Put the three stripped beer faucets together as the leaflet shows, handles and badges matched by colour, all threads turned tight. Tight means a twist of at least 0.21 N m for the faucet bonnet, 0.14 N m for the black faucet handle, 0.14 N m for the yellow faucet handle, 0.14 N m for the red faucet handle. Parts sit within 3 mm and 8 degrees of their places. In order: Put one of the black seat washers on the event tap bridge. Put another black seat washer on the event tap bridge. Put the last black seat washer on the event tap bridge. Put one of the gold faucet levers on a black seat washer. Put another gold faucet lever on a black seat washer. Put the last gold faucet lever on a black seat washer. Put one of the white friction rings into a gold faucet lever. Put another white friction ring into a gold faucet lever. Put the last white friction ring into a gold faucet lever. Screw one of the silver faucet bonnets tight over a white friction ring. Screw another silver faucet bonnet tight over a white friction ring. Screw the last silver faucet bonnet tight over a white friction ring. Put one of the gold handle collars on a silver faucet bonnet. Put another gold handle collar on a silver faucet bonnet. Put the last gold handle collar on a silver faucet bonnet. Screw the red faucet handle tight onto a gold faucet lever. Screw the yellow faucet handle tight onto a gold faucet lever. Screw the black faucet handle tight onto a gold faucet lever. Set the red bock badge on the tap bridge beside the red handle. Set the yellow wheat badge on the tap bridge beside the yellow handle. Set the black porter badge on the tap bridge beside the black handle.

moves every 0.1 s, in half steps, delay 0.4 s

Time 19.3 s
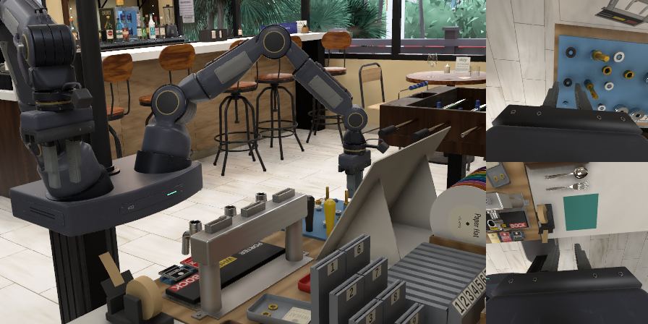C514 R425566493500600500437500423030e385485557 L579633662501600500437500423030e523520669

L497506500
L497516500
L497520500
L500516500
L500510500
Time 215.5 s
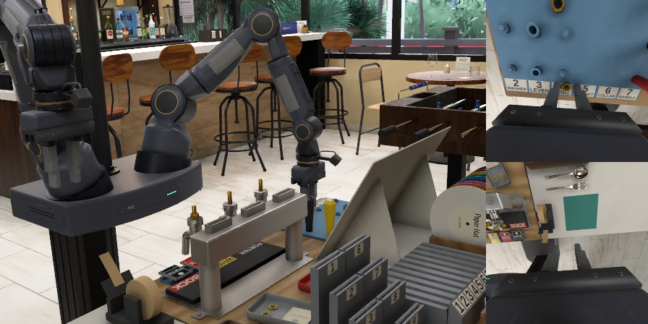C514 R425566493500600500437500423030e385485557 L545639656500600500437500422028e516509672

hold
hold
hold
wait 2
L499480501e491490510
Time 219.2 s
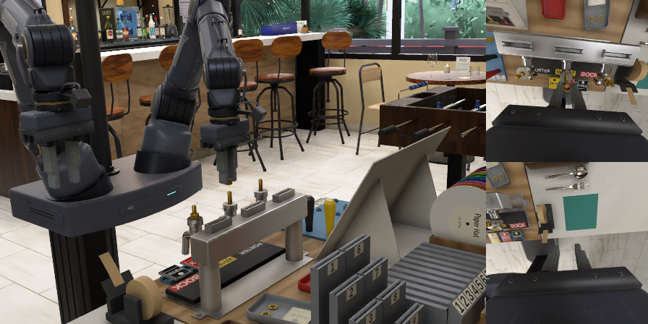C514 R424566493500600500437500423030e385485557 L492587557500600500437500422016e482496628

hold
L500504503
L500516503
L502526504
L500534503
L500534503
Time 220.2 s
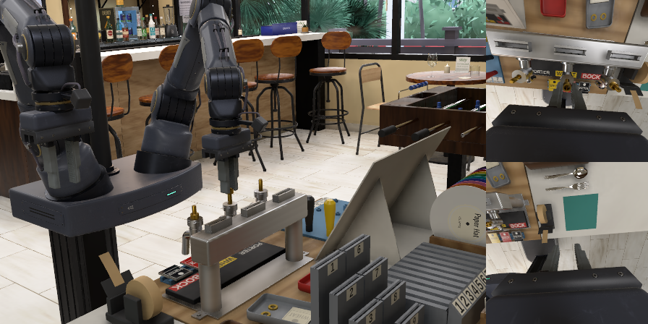C514 R424566493500600500437500423030e385485557 L492594557500600500437500422016e483497626

hold
hold
L499498501500500500512
hold
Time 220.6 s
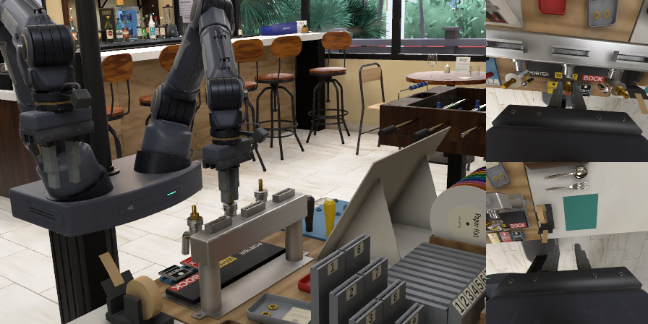C514 R424566493500600500437500423030e385485557 L492598557500600500437500422016e484499624

hold
hold
hold
hold
hold
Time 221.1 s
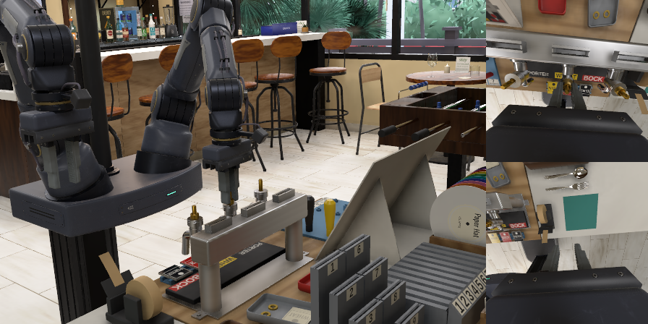C514 R424566493500600500437500423030e385485557 L492598557500600500437500422016e484499624

hold
L499480504
L502460507
L512442516
L529436531
L554450556
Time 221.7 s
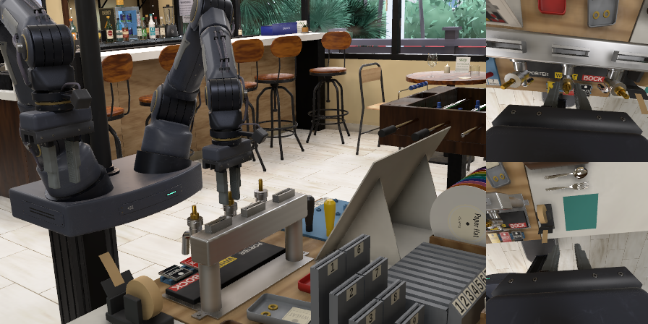C514 R424566493500600500437500423030e385485557 L492598557500600500437500422028e484499624

L577474579e534480567
L589500592
L588516594
L587528592
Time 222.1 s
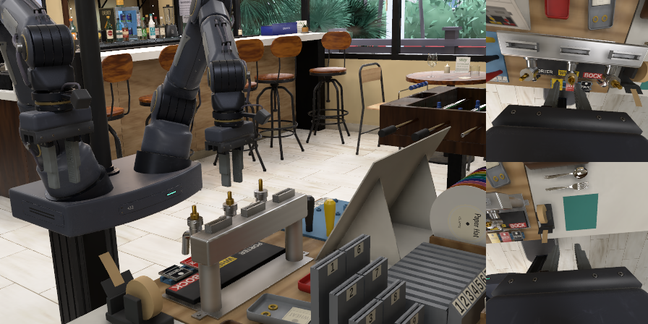C514 R424566493500600500437500423030e385485557 L495587560500600500437500422028e483495631

L589534592
L586540590
L583544587
L585548588
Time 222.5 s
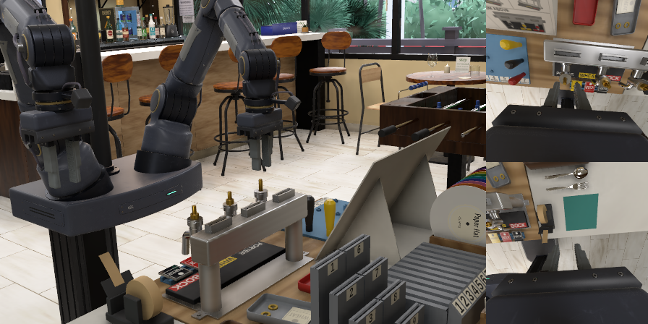C514 R424566493500600500437500423030e385485557 L513586579500600500437500422028e490491645

L582550586
L580554584
L579556583
L580562584
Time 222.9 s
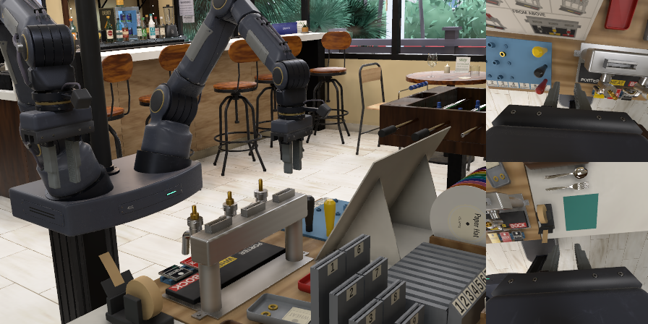C514 R424566493500600500437500423030e385485557 L532595599500600500437500422028e497493654

L579564580
L574568576
L571572574
L558570562
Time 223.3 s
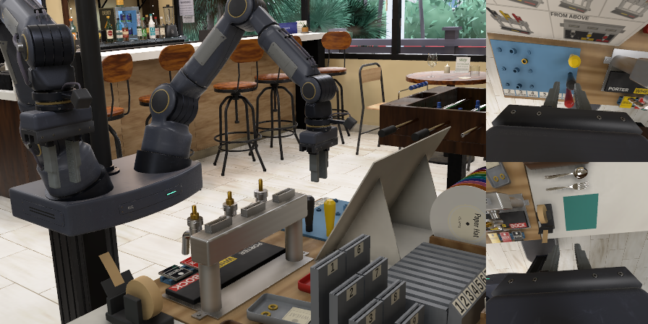C514 R424566493500600500437500423030e385485557 L552609619499600500437500422028e509501661

L543562546
L524546527
L511530512
L502514504
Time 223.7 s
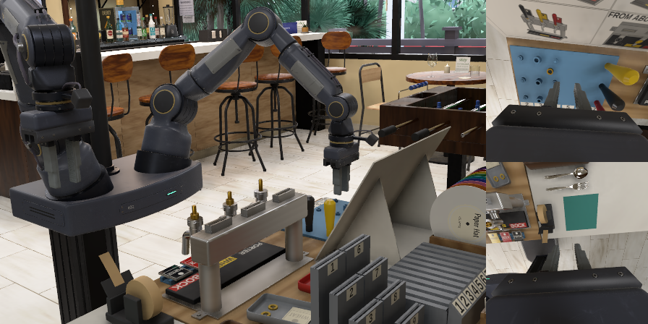C514 R425566493500600500437500423030e385485557 L567622634499600500437500422028e517511664

hold
hold
hold
hold
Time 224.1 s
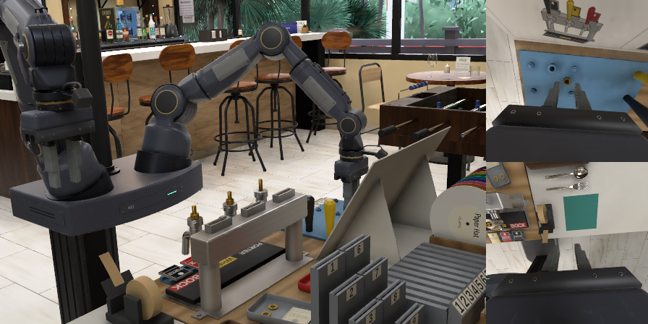C514 R425566493500600500437500423030e385485557 L573633641499600500437500422028e523519666

hold
L497498497
hold
L497498500
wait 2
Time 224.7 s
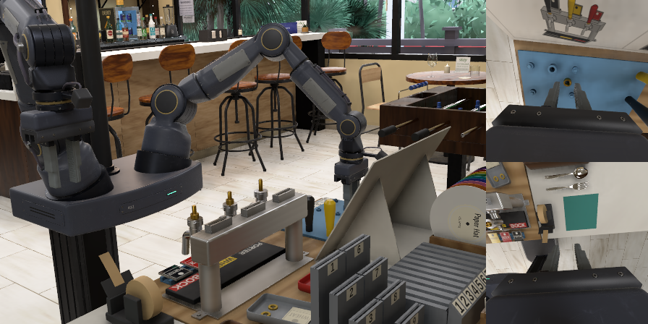C514 R425566493500600500437500423030e385485557 L573634641500600500437500422028e523520666

L499508501
L499518501
L499522501
L500518500
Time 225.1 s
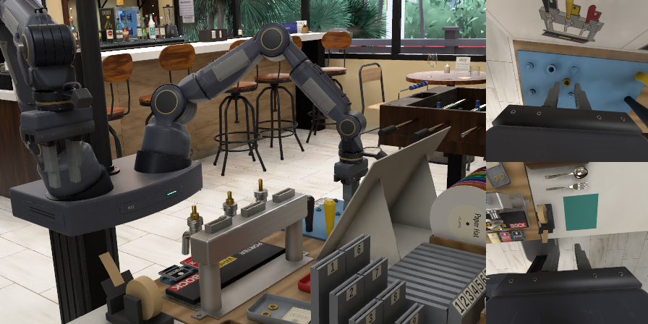C514 R425566493500600500437500423030e385485557 L573634641500600500437500422028e523519665

L499512499
L499506501
hold
L499500501
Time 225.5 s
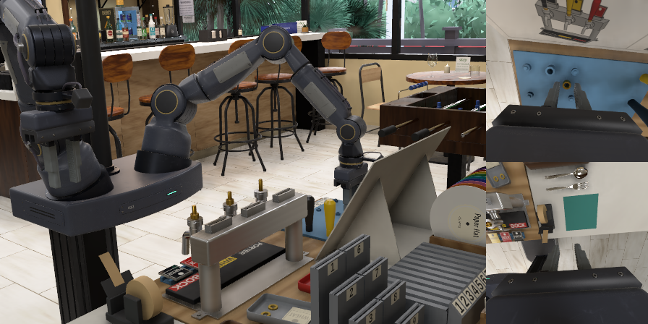C514 R425566493500600500437500423030e385485557 L573638641500600500437500422028e524522665

L497500500499502499472
hold
L499498501500500500500
hold
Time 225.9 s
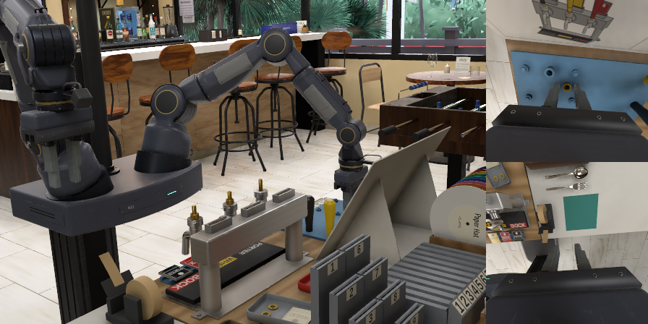C514 R425566493500600500437500423030e385485557 L573639641500600500437500422028e525523664

hold
hold
hold
hold
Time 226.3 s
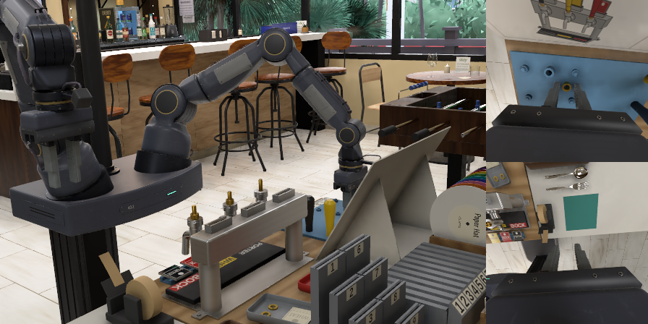C514 R425566493500600500437500423030e385485557 L573639641500600500437500423024e525523665

L496478496
L488456489
L466430470
L445416451
L428406434
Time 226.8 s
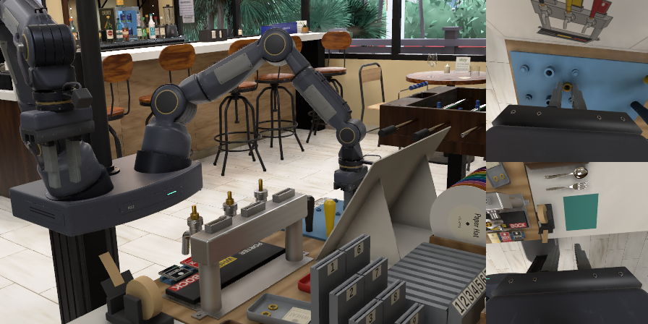C514 R425566493500600500437500423030e385485557 L573639641500600500437500423016e525523665

L420410427
L417418424
L416422420
L413424418
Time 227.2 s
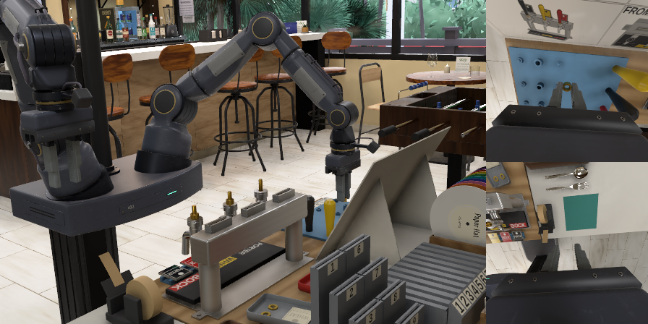C514 R425566493499600500437500423030e385485557 L564623632501600500437500423016e518512663

L413430420
L411434419e459474486
L408434414
L410442415
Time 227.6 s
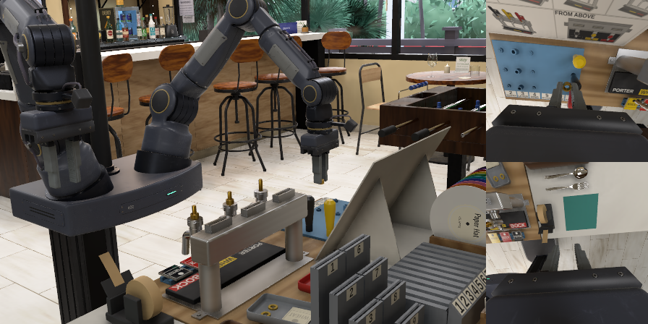C514 R424566493500600500437500423030e385485557 L547605615501600500437500423016e505498659

L408448414
L416466423
L431482436
L455502460
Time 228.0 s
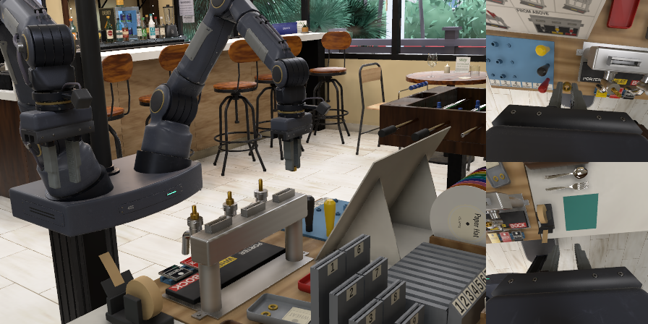C514 R424566493500600500437500423030e385485557 L527591596500600500437500423016e495492655

L479516481
L491514495
hold
hold
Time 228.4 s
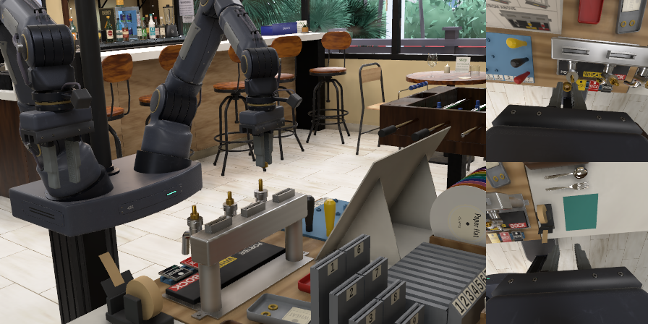C514 R424566493500600500437500423030e385485557 L510585579500600500437501423016e489490645

hold
L500498503500498500500
hold
L500506503
L502516504
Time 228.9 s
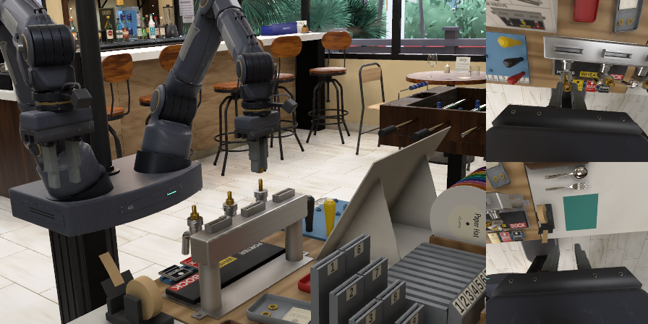C514 R424566493500600500437500423030e385485557 L509587578500600500437500423016e489491644

L500528506
L500534503
L500534503
L500530503
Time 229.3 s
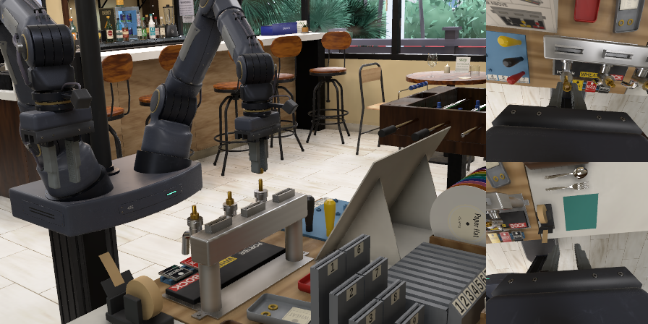C514 R424566493500600500437500423030e385485557 L509588578500600500437500422016e489491644

L500524503
L499514501
L499506501
hold
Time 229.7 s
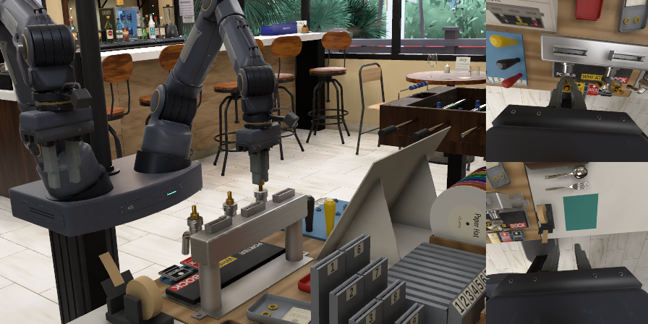C514 R424566493500600500437500423030e385485557 L509596578500600500437500422016e490493641

hold
hold
hold
L500500503
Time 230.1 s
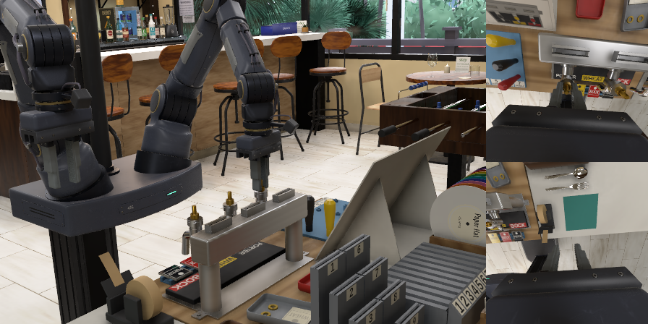C514 R424566493500600500437500423030e385485557 L509599578500600500437500422016e491494640

hold
hold
L500500503500500500512
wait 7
L499480504
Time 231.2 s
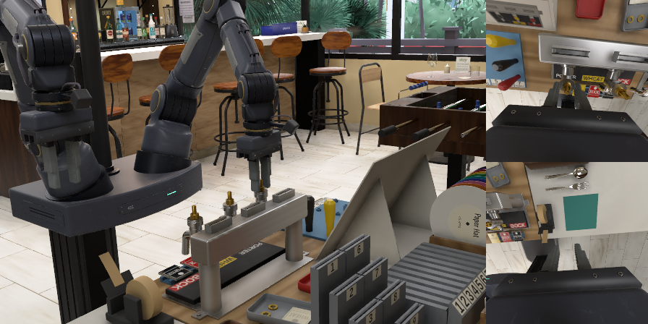C514 R424566493500600500437500423030e385485557 L510599578500600500437500422028e491494640

L500460506500500500513
L505444518
L514444539
L530468572
L542500601
L547530610
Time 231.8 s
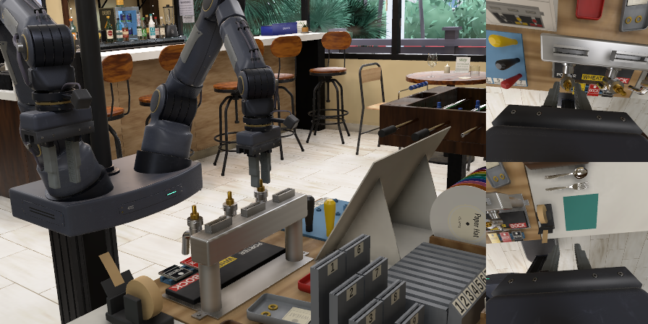C514 R424566493500600500437500423030e385485557 L510595579500600500437500422028e490493642

L548548615
L544562608
L539570601
L532570584
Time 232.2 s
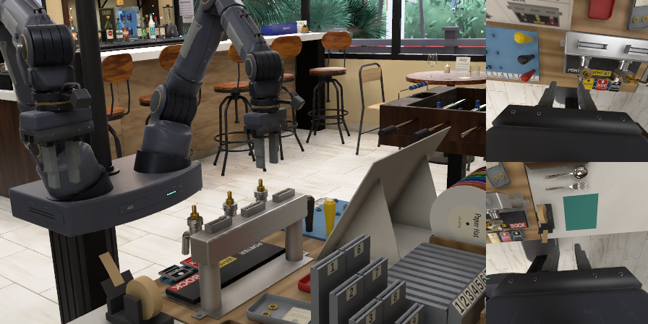C514 R424566493500600500437500423030e385485557 L515588593500600500437500422041e489488654

L525566565
L515550540
L505532518
L500514506
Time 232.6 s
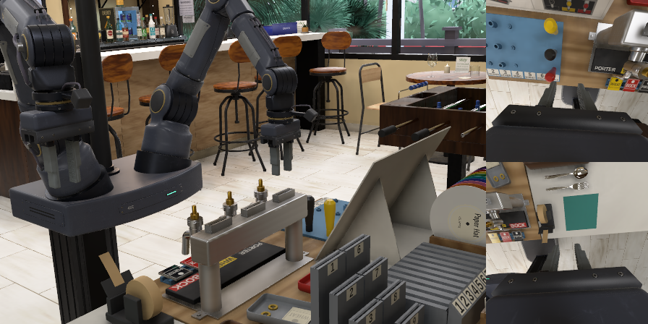C514 R424566493500600500437500423030e385485557 L526603619500600500437500422041e494490664

hold
hold
L499516501
L499532501
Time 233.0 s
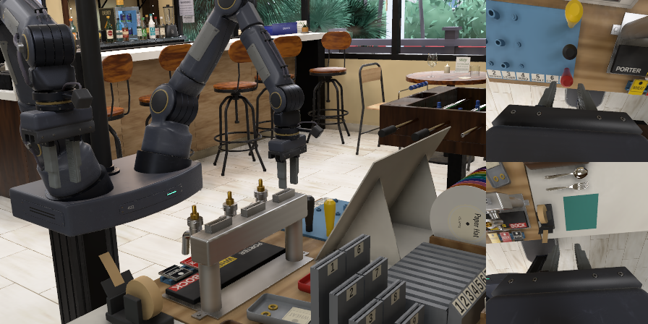C514 R425566493500600500437500423030e385485557 L529613626500600500437500422041e498492663

L499540501
L499538501499502499500
L499526501
L499514501
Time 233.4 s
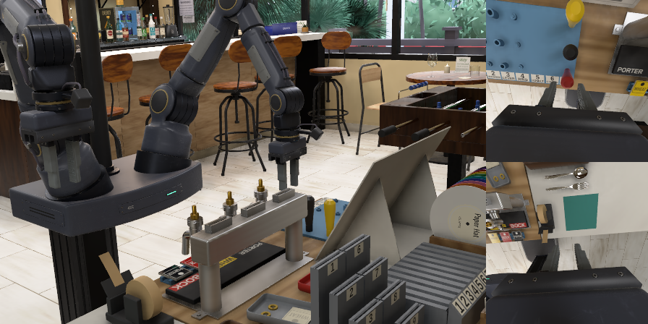C514 R424566493500600500437500423030e385485557 L529614626500600500437500422041e499493662

hold
hold
L499500501500500500460
hold
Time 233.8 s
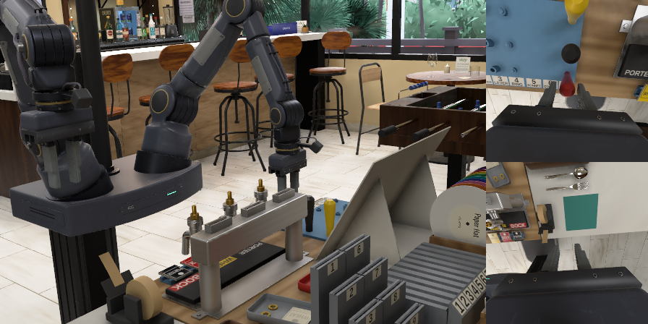C514 R425566493500600500437500423030e385485557 L529622626500600500437500423041e503497658

hold
L500498503
hold
L499498501
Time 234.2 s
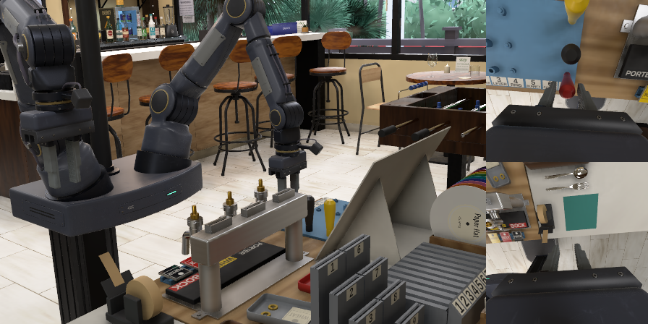C514 R424566493500600500437500423030e385485557 L529623626500600500437500423041e504497658

hold
hold
hold
L499480501
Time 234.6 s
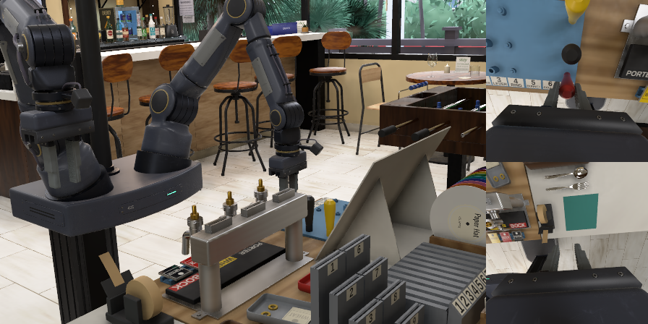C514 R424566493500600500437500423030e385485557 L529623626500600500437500423028e504497658

L497458500500498500500
L487434494500490500500
L473416482500480500500
L450412463500462500500
L429418445500446500500
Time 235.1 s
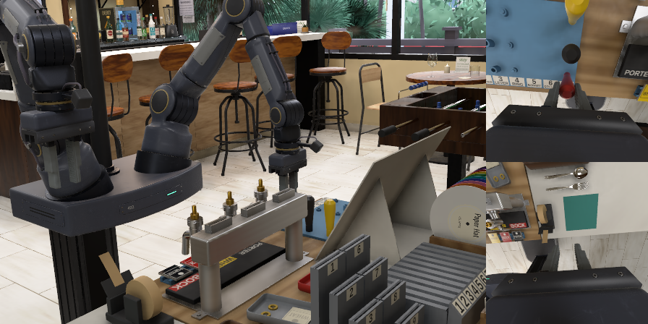C514 R425566493500600500437500423030e385485557 L529621626500600500437500423028e503496659

L419424429500440500500
L420432421499440501500
L422434413499436501500
L426440411500436503500
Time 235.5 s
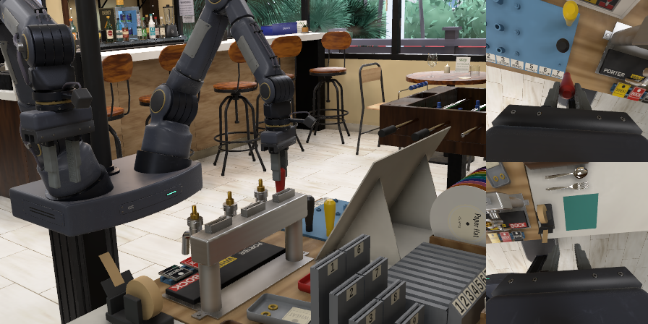C514 R424566493500600500437500423030e385485557 L521603620501600500455500410028e492488664

L427442404500438500500e473498455
L430446401500438500500
L434448399499436501500
L438452395497436500500
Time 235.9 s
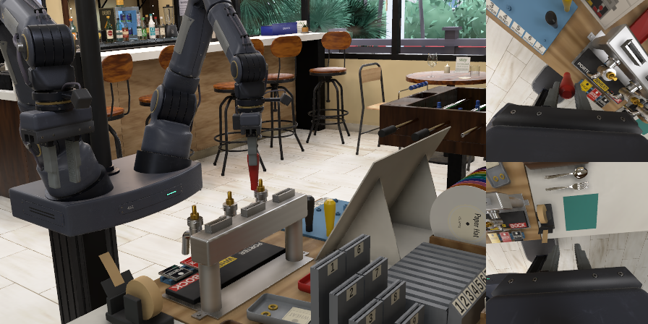C514 R424566493500600500437500423030e385485557 L504588601501600500501500400028e480483661

L443456389499438499500
L449460386500438500500
L453466384500438500500
L460476385499440499500
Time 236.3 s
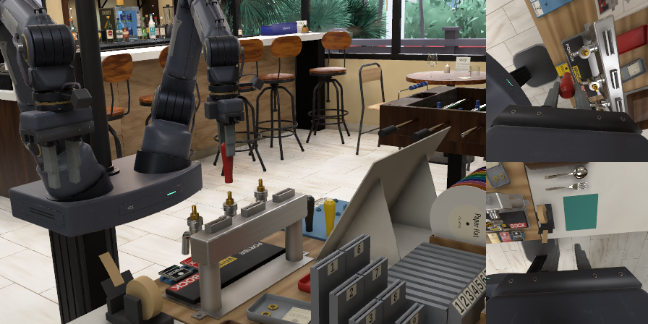C514 R424566493500600500437500423030e385485557 L489576579500600501547500412028e474483649

L468490394497446500500
L481502416497456500500
L490512445497472500500
L496518475499488499500
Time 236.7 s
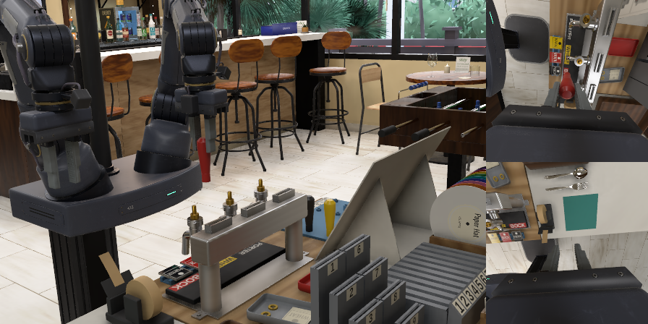C514 R424566493500600500437500423030e385485557 L479568553500600502582501443028e465489630

L500512494
hold
hold
L500498503
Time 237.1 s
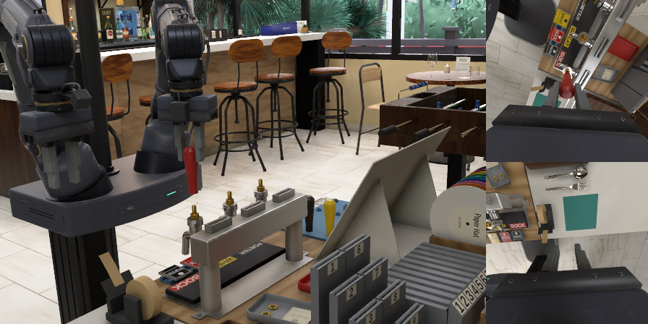C514 R424566492500600500437500423030e385485557 L475570536500600501594500467028e460500613

L500500503
L499512504
L499524504499498501500
L500528503
L500528503500500500500
L499522504
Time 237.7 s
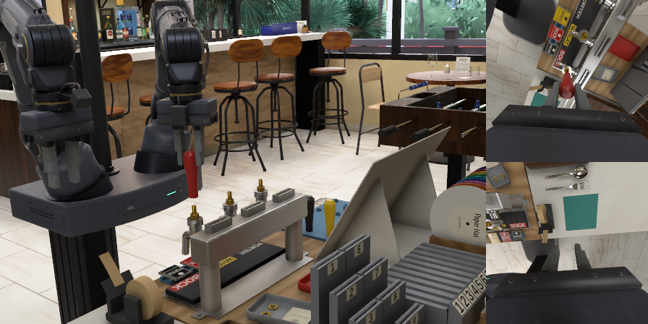C514 R424566493500600500437500423030e385485557 L475571536501600501595500468028e460501612

L500510503
L500502503
hold
hold
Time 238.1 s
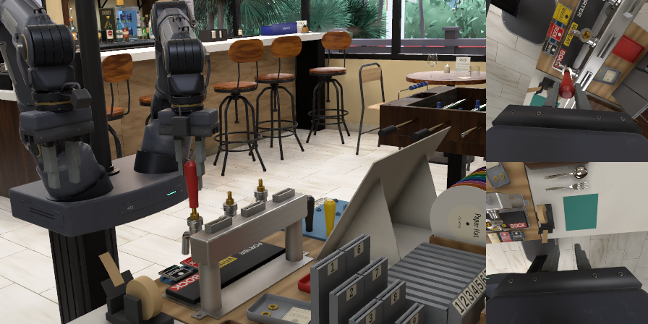C514 R424566493500600500437500423030e385485557 L474577536500600501595500468028e460502611

L500502503500546500500
L500502503500594500500
L500502503500612500500
L500502503500610500500
L500502503500614500500
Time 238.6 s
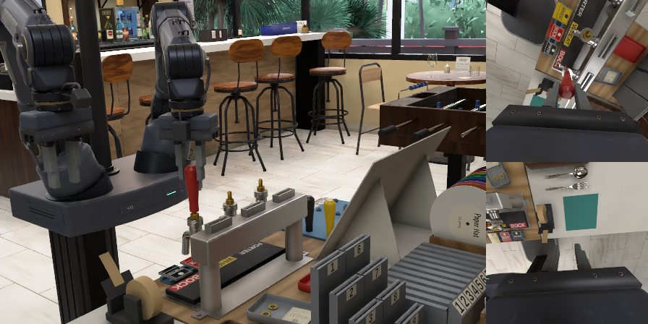C514 R424566493500600500437500423030e385485557 L474579536500600501595500468028e460502611

L500502503500616500500
L500502503500614500500
L500502503500612500500
L500502503500614500500
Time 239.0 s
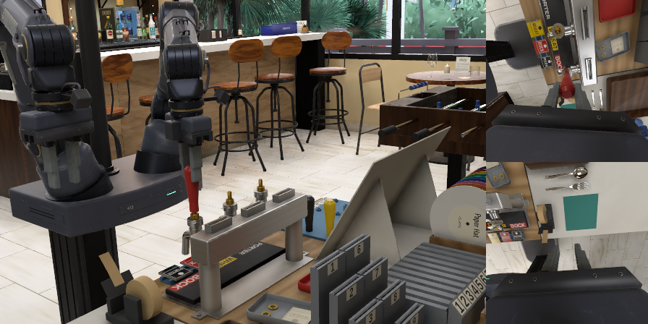C514 R424566493500600500437500423030e385485557 L474579536501600501548500412028e465502612

L500502503500612500500
L500502503500610500500
L500502503500612500500e534514501
L500502503500614500500
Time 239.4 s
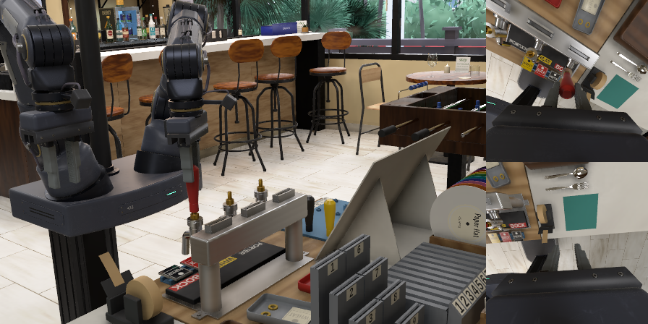C514 R424566493500600500437500423030e385485557 L474579536501600500465501406028e471503613

L501502501500614500500
L500502503500612500500
L500502503500612500500
L500502503500612500500
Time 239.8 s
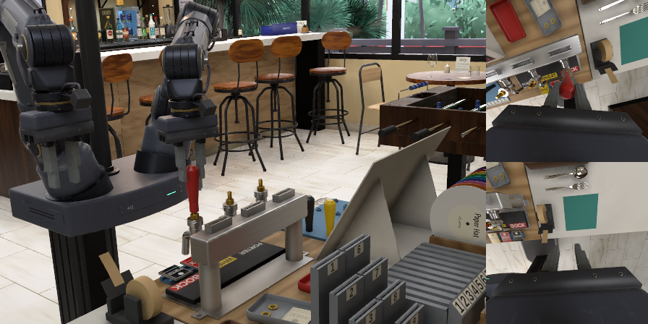C514 R424566493500600500437500423030e385485557 L474579536501600499407500463028e477505613

L501502501500612500500
L501502501499612499500
L500502503499612499500
L501502501500614500500
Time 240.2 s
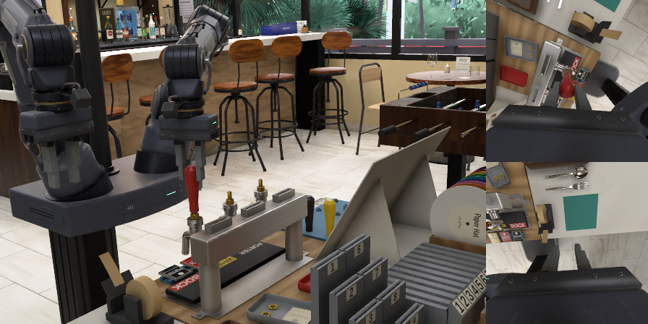C514 R424566493500600500437500423030e385485557 L474579536500600499411500546028e482507614

L501502501499612501500
L500502503499612501500
L500502503500614500500
L500502503499612499500e521522494
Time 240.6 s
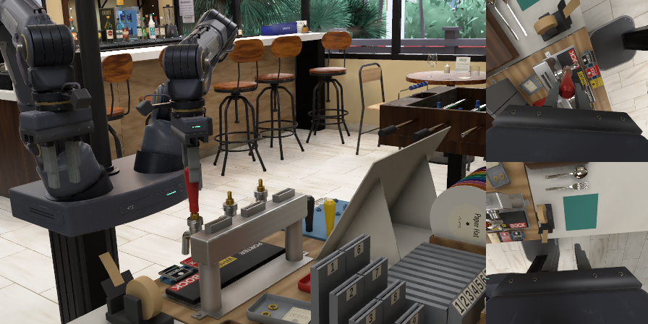C514 R424566493500600500437500423030e385485557 L474579536500600500475500597028e486510613

L500502503499606501513
L500502503499564501500
L500502503500524500500
hold
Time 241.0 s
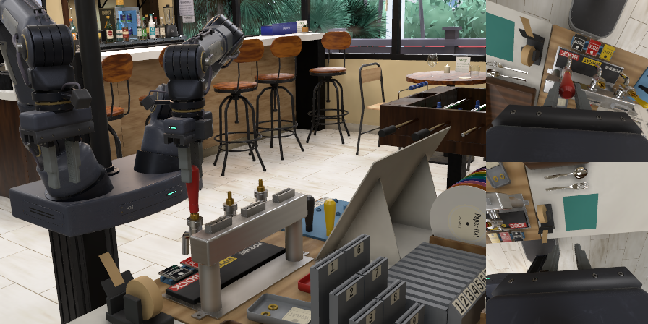C514 R424566493500600500437500423030e385485557 L474579536499600501555500584028e489514613

hold
hold
hold
hold
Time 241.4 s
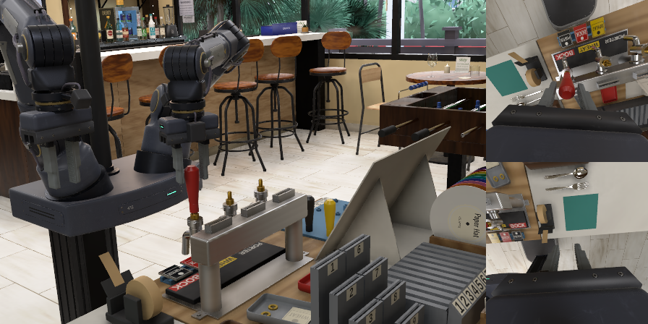C514 R424566493500600500437500423030e385485557 L475579536500600501588500547041e492517612

L500496503
hold
L499498504
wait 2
L500498503500452500500
